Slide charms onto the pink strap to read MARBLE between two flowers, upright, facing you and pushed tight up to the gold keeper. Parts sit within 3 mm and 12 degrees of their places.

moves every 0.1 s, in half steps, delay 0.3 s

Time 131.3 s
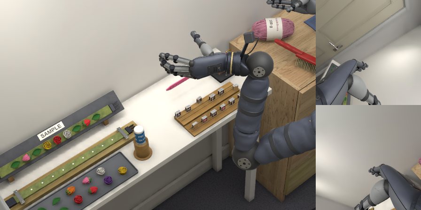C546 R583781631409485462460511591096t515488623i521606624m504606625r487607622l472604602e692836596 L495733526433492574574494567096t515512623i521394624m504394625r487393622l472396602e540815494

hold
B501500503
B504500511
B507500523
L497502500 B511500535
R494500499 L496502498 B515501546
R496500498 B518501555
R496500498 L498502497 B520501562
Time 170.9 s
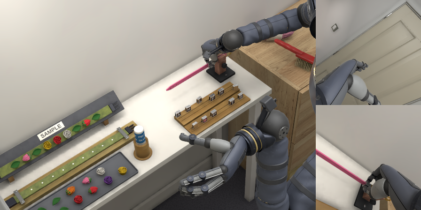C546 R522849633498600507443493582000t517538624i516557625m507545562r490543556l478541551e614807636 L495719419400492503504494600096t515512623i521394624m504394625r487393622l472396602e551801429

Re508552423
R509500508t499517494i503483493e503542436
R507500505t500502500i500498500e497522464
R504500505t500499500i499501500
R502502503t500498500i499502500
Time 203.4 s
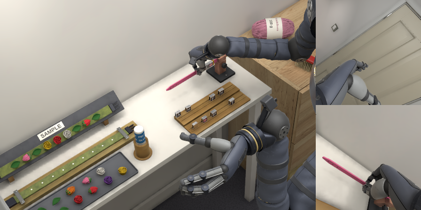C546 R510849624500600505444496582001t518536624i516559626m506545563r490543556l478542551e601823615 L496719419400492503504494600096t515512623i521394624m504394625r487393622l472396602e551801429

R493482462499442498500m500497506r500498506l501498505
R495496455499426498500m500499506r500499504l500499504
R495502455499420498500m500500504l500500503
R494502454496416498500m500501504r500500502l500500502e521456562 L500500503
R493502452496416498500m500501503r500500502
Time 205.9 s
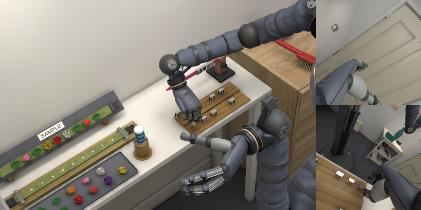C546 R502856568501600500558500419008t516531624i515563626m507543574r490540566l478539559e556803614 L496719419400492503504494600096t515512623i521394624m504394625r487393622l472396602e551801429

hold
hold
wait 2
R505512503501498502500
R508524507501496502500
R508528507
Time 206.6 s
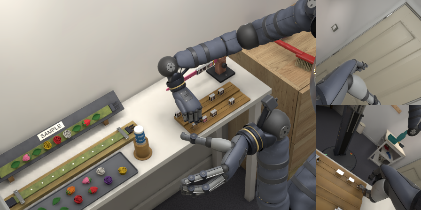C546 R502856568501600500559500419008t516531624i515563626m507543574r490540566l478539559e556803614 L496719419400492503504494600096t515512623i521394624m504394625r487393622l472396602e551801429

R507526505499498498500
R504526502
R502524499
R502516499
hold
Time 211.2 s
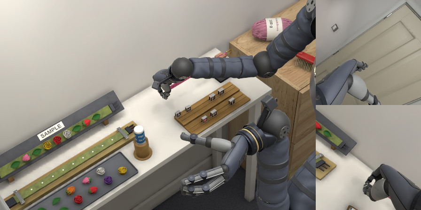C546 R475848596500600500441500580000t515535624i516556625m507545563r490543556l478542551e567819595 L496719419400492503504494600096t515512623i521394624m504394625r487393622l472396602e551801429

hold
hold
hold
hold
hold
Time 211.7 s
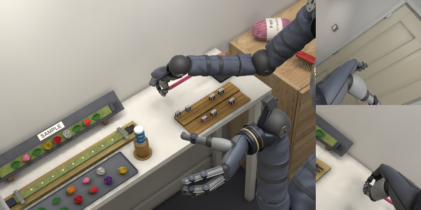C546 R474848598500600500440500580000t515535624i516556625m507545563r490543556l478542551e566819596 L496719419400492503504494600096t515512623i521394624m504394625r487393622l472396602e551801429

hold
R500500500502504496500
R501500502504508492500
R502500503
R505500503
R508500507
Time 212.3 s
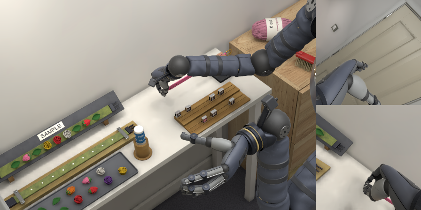C546 R475849598503600502443500582000t515535624i516556625m507545563r490543556l478542551e565818595 L496719419400492503504494600096t515512623i521394624m504394625r487393622l472396602e551801429

R509500508
R511500507
R511500507
hold
hold
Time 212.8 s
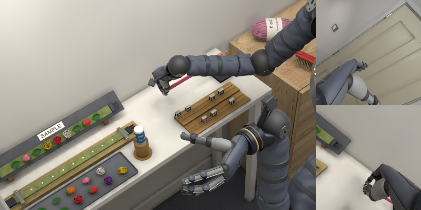C546 R476849600503600502443500582000t516535624i516556625m507545563r490543556l478542551e566819596 L496719419400492503504494600096t515512623i521394624m504394625r487393622l472396602e551801429

hold
R508502507t501517494i503483493m500499501r500500501l501499501
R512502508t502527488i505474487
R518500514t502530486i505471484
R526500520i505471484
R539500530r500500499l500501500
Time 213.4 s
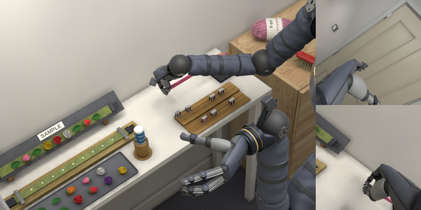C546 R477849600503600502443500582000t517536624i518555625m507545563r490543556l478541551e567819597 L496719419400492503504494600096t515512623i521394624m504394625r487393622l472396602e551801429

R554500539m500501499
R568500551
R579500558
R584498561
R580498559
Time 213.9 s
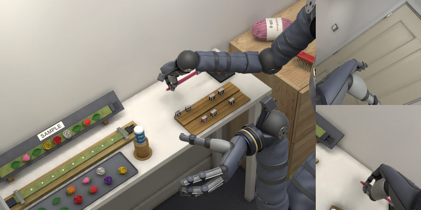C546 R487849607503600502443500582000t517537623i516555625m507545563r490543556l478542551e577822602 L495719419400492503504494600096t515512623i521394624m504394625r487393622l472396602e551801429

R567500549e560498537
R550498537e545496531
R537498527
R527500522
R518498514
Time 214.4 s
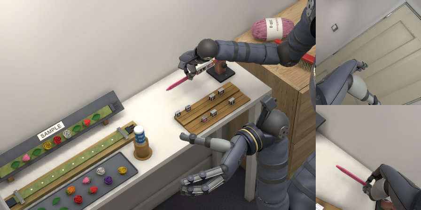C546 R503849619503600502443500582000t517537623i516555625m507545562r490543556l478542551e593823612 L495719419400492503504494600096t515512623i521394624m504394625r487393622l472396602e551801429

hold
hold
R512498508502502499500
hold
hold
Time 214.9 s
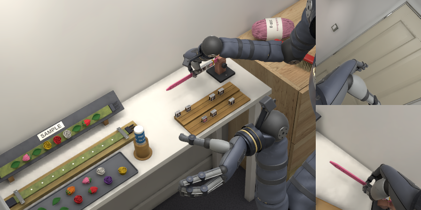C546 R505849621503600501443500582000t518537623i516555625m507545562r490543556l478542551e596823613 L495719419400492503503494600096t515512623i521394624m504394625r487393622l472396602e551801429

R508498507t499522491i504477489
R505500503t499508497i501492497
R504500502t500499500i499501500
R502496503t500498500i499502500
R500478500t500497500i500503500
R495460494t500497500i500503500
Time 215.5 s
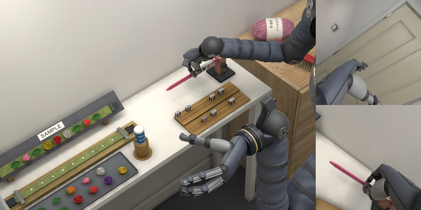C546 R505849621503600502443500582000t518536623i517556625m507545563r490543556l478542551e595823613 L495719419400492503504494600096t515512623i521394624m504394625r487393622l472396602e551801429

R483466465498498501500t500497500
R472484438497498502500t499498500i499503500m500500502r500499502l500499501 L500500497
R464500422498498504500t498499500m500497504r500500504l501498505
R460512414i499502500m500498508r500499503l500499503
R462526413498500501500m500499504r500498506l501499505e464506452
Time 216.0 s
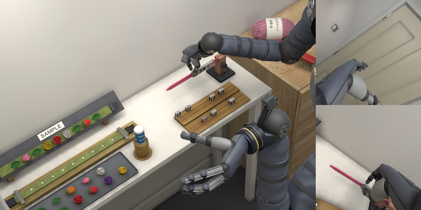C546 R503843616503600501443500582006t518532624i516560625m507545563r490543556l478542551e589823610 L496719420400492503504494600096t515512623i521394624m504394625r487393622l472396602e551801429

R464538419498500501500t499499501i500501500m499500503l501499504 L500500503
R467544426m499500502r500500503 L500500503
R469544432r500500502l500500502e475500466
R476536447498502501500m500500502r500500502l500500501e477494487
R483526465m500500502l500500501e484494492
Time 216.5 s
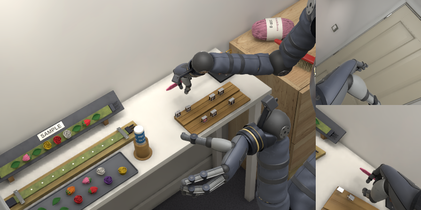C546 R493849594501600500442500582008t516531624i515563625m506543569r490540563l479539558e580825596 L496719419400492503504494600096t515512623i521394624m504394625r487393622l472396602e551801429

R492514483m500500502
Rm500500502r500500501
Rm500501502
hold
hold
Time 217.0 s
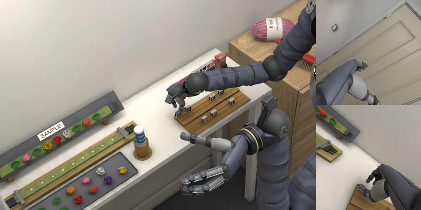C546 R488856584500600500443500582008t515530625i515563625m506543572r490540565l478539559e576824593 L496719419400492503504494600096t515512623i521394624m504394625r487393622l472396602e551801429

hold
hold
R496508495
R491516492500498500500
R492520493e496498501
R498520497e497498510
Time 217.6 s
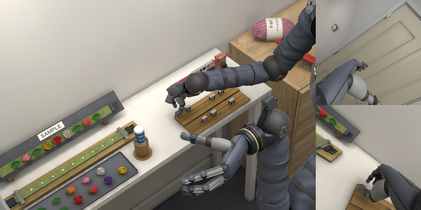C546 R488857584500600500443500582009t515530625i515563625m506544574r490540566l478539559e576824593 L496719419400492503504494600096t515512623i521394624m504394625r487393622l472396602e551801429

R499520498e497496512
R500518500e497496512
R500512500
R500504500
hold
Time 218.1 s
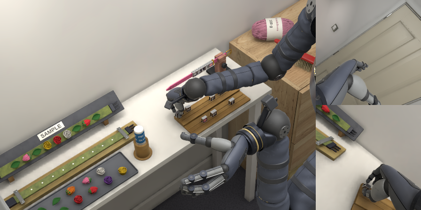C546 R487862583500600500442500582009t515530625i515563625m506544574r490540566l478539559e575823595 L496719419400492503504494600096t515512623i521394624m504394625r487393622l472396602e551801429

hold
Rt499505500i500496500
Rt499506500i500495500
Rt500506500
Rt500506500i500495500
Rt500506500i500495500
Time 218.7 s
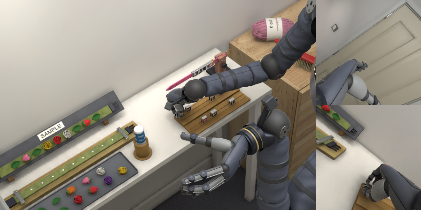C546 R487863583500600500442500582004t515534625i515561626m506544574r490540566l478539559e575823595 L496719419400492503504494600096t515512623i521394624m504394625r487393622l472396602e551801429

Rt501503499i501497499
Rt501507497i501493497m500500498r500500498l500500498
Rt501510496i502490496m500500497r500500497l501500497
R500496500m500500497
R500478500t501511497i502490497m500500497r500500497l501501497
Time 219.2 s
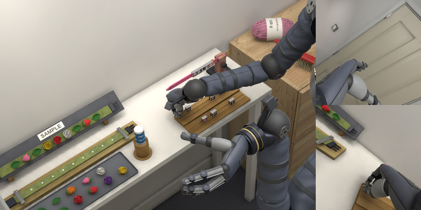C546 R487863583500600500442500582000t515537625i516558626m506544574r490540566l478539559e575823595 L496719419400492503504494600096t515512623i521394624m504394625r487393622l472396602e551801429

R498458501m500500497r500500497
R493444508m500500497l500500498
R484442515i501489496m500500497r500500497l500500498
R465454533500498500500
R452470548500496500500m500500497r500501497l500501498
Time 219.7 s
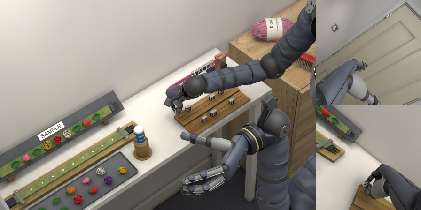C546 R486855583500600500442500582000t515538625i516558626m506544569r490540561l479540555e573822596 L496719419400492503504494600096t515512623i521394624m504394625r487393622l472396602e551801429

R453488553
R462496548
R479500537m500500497r500501498l500501498e489486521
R491500527501498502500
R500500516
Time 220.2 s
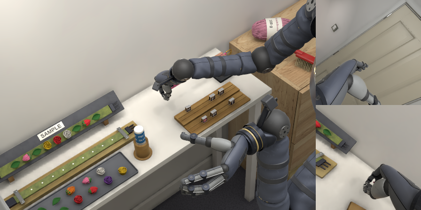C546 R476848594501600500441501581000t515537625i516558625m506544565r490541558l478541552e566817600 L496719419400492503504494600096t515512623i521394624m504394625r487393622l472396602e551801429

Rm500501499r499501499
R500500500
hold
hold
hold
hold
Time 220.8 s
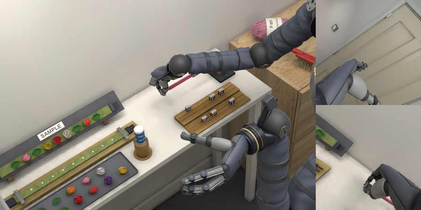C546 R474848598500600500440500580000t515537625i516558625m507545562r490542556l478542551e565816602 L496719419400492503504494600096t515512623i521394624m504394625r487393622l472396602e551801429

R503500498503504500500
R504502499506508498500
R506502501
R508500504
R511500507
R511502507
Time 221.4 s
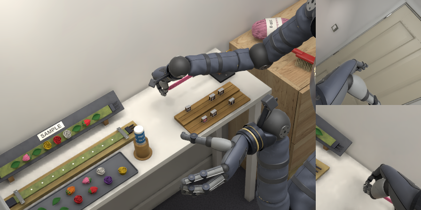C546 R475848598501600503443498582000t515537625i516558625m507545562r490542556l478542551e565816601 L496719419400492503504494600096t515512623i521394624m504394625r487393622l472396602e551801429

R511502507
R509502508
R507500505
hold
hold
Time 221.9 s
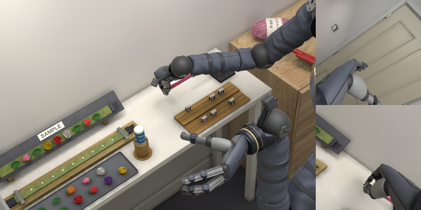C546 R477849600501600503443498582000t515537625i516558625m507545562r490542556l478542551e567817603 L496719419400492503504494600096t515512623i521394624m504394625r487393622l472396602e551801429

R507500505t501514495i502487495m500500501r500501501l500500501
R511500507t502523490i504478490m500499502r500500501
R518500514t504531484i506470484
R526500520i506469484m499500500
R540500532m500501499r500501499
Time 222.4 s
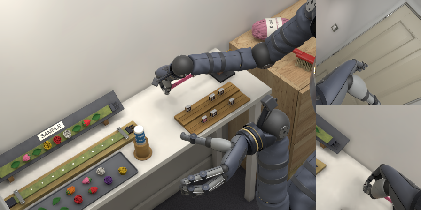C546 R478849600501600503443498582000t515538624i516557625m507545563r490543556l478542551e568817604 L496719419400492503504494600096t515512623i521394624m504394625r487393622l472396602e551801429

R555500541
R569500552l501500499
R577500559
R573500554
R560500544
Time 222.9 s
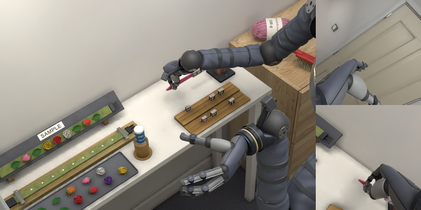C546 R489849608500600503443498582000t516539624i516557625m507545563r490543556l478542551e579819611 L495719419400492503504494600096t515512623i521394624m504394625r487393622l472396602e551801429

R543500532e540492532
R527500522
R514500512
R512500508
hold
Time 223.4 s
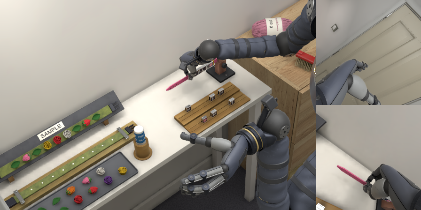C546 R502849618500600502443498582000t517539624i516557625m507545563r490543556l478542551e592819620 L496719419400492503504494600096t515512623i521394624m504394625r487393622l472396602e551801429

hold
hold
Rt501530486
hold
hold
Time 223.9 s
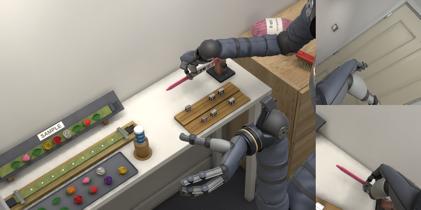C546 R502848618500600502443498582000t517539624i516557625m507545563r490543556l478542551e592819620 L495719419400492503504494600096t515512623i521394624m504394625r487393622l472396602e551801429

R508500507t500523490i504476489
R504500505t500508497i501491497
R502500503t500499500i500501500
R502496503t500498500i500502500
R503480500t500497500i500503500
R497462492t500497500i500504500
R493466465498502501500t499495500i499505500m500498503r500498503l500498504 L500500497
R490486436496504501500i499503500m500499504r500499503l500499503
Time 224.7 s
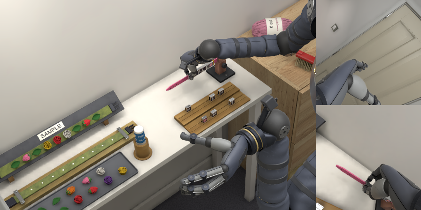C546 R502848618501600503443498582002t517536624i516560626m507545563r490543556l478542551e591818620 L496719419400492503504494600096t515512623i521394624m504394625r487393622l472396602e551801429

R488512417496504501500t498497500i499500500m500499507r500498506l501498506
R490532413498506501500m500500504r500499504l500500504
R492546422500508500500
R493552437500508500500m500500502r500500502l500500502e488514456 L500498503
R494546454r500500502
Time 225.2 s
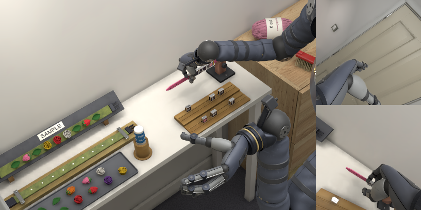C546 R500845604500600500445500584008t516531624i515564626m507544569r490541561l478540555e585822610 L496719419400492503504494600096t515512623i521394624m504394625r487393622l472396602e551801429

R497532467498504501500m500500502r500500502
R499516483m499500502r500500502l501500501 L501500502
R501506494m499500502
Rm500500502r500500502
Rm500500502r500499501l500499501
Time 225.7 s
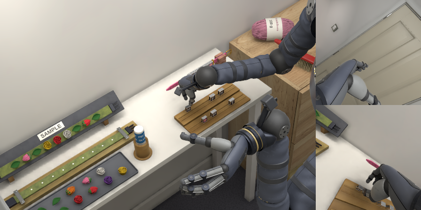C546 R498856590500600500450500587008t515531624i515563626m507544571r490541564l478540558e583825601 L496719419400492503504494600096t515512623i521394624m504394625r487393622l472396602e551801429

hold
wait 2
R495508497
R489516493500498500500
R491520495
R494520499
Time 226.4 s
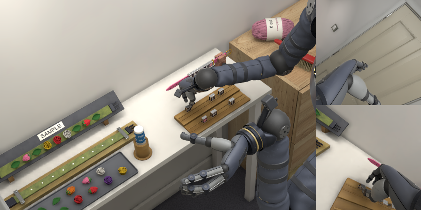C546 R498856590500600500450500587008t515531624i515563626m506543574r490540566l478539560e583825601 L496719419400492503504494600096t515512623i521394624m504394625r487393622l472396602e551801429

R497520500
R500518500
R502512499
hold
hold
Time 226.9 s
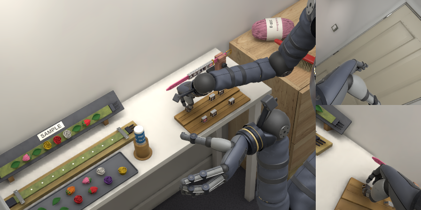C546 R496861589500600500449500586008t515531624i515563626m506543574r490540566l478539560e583825600 L496719419400492503504494600096t515512623i521394624m504394625r487393622l472396602e551801429

hold
Rt500505500i501494500
hold
Rt500505500i501494500
Rt500505500i500494500
Rt500502499i500497499
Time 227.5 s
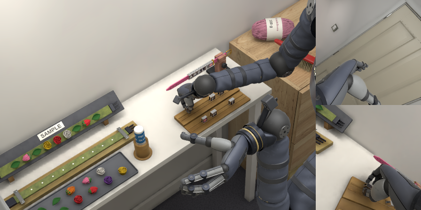C546 R496862589500600500449500586002t515534624i516559626m506543574r490540566l478539560e583825599 L496719419400492503504494600096t515512623i521394624m504394625r487393622l472396602e551801429

Rt501506498i501493497m500500498r500501499l501501499
Rt501510496i502490495m500500497r500500497l501500497
Rm500500497
R500488500t501510497i501490497m500500497r500500497l501500497
R500464500m500500497r500500497l501500497
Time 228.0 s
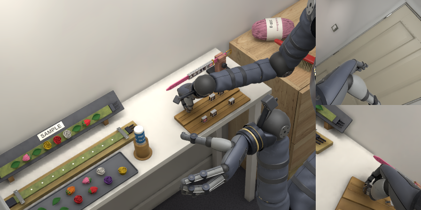C546 R496862589500600500449500586000t515536624i516556625m506544573r490540565l479539559e583825599 L496719419400492503504494600096t515512623i521394624m504394625r487393622l472396602e551801429

R490446503500498500500m500500497r500500497
R472440504500496500500m500500497r500500497l500500498
R446450509502492499500m500500497r500500497l500500498
R420466512500488500500e434470504
R415482519500486500500m500500497r500501498l500501498
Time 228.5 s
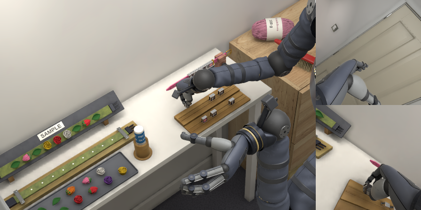C546 R494853589500600500448500586000t515536624i516556626m506544568r490540560l479539554e579824600 L496719419400492503504494600096t515512623i521394624m504394625r487393622l472396602e551801429

R428492529500490500500
R453498534
R479500535m500501498r499501499l500501499
R494502525
R499500511
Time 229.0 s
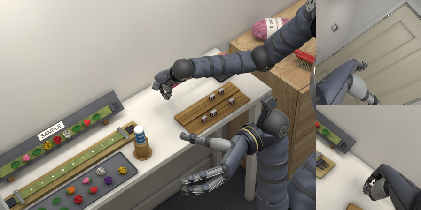C546 R475848595500600500441500581000t515536624i516556626m506544565r490541558l479540552e565817601 L496719419400492503504494600096t515512623i521394624m504394625r487393622l472396602e551801429

R500500503r500501499l500501499
hold
hold
hold
hold
